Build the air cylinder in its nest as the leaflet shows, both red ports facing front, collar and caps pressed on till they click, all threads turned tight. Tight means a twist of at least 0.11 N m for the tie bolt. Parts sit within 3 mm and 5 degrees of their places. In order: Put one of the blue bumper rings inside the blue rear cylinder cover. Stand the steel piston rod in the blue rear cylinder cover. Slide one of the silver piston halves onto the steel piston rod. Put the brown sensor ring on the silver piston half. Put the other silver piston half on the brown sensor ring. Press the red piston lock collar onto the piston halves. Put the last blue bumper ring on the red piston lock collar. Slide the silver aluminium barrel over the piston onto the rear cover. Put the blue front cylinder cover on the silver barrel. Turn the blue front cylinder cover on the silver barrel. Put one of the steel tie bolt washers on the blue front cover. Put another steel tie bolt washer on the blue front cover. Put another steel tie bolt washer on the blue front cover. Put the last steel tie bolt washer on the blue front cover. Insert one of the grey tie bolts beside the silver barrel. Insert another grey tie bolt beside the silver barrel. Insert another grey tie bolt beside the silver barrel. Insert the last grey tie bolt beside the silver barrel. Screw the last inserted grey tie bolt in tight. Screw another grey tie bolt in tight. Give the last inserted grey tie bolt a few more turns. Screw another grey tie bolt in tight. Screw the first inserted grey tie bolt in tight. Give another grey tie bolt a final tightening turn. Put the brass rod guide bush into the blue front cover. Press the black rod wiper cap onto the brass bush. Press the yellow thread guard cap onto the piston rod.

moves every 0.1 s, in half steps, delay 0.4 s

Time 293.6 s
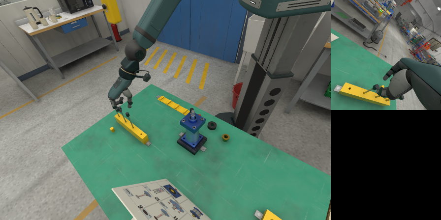C546 R447616365500600500413500451014t515527625i515568625m506543574e533513417

R500504500
hold
hold
Rt500506500i500495500
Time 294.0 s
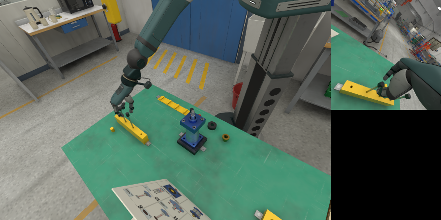C546 R447624365500600500413500451014t515527625i515568625m506543574e533521418

hold
Rt500506500i500494500
Rt500506500i501494500
Rt500505500i501494500
Rt500505500i501494500
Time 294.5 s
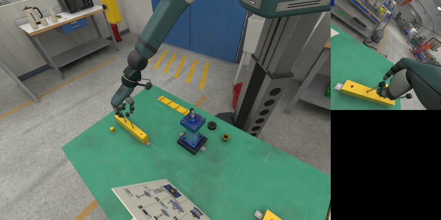C546 R447625365500600500413500451014t515527625i515568625m506543574e533522418

Rt500504498i500496498m500500499
Rt501508497i501493497m500500497
Rt501509497i501493497
Rt501509497i501492498m500500497
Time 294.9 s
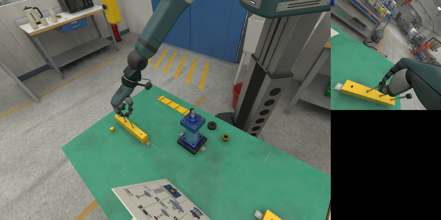C546 R447625365500600500413500451003t515534625i516561626m506544574e533522418

Rm500500497
Rm500500497
hold
R500498500m500500497
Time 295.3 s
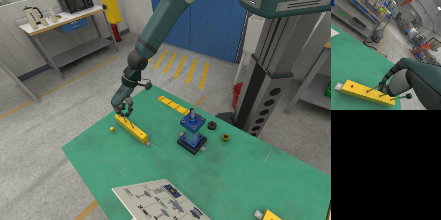C546 R447625365500600500413500451002t515535624i516560625m506544572e533522418

R500492500
R500484500
R500472500m500500497
R500460502
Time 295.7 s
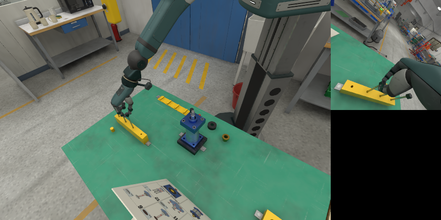C546 R447625365500600500413500451002t515535624i516560626m506544569e533522418

R500446502
R502438500m500501498
R512430496500498500500
R526426490
